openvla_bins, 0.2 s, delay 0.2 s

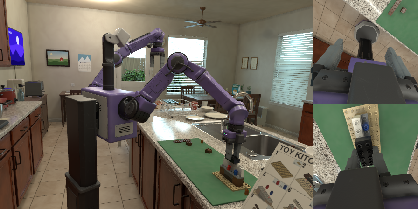R 346 236 972, -4 98 18, -95 3 -32, 30. L 1 -272 1492, -3 98 18, 66 15 -74, 94. Base. Camera 523, 3 -98 -18

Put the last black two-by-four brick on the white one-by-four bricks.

128 128 128 128 128 128 0 128 128 128 128 128 128 255 128 128 128
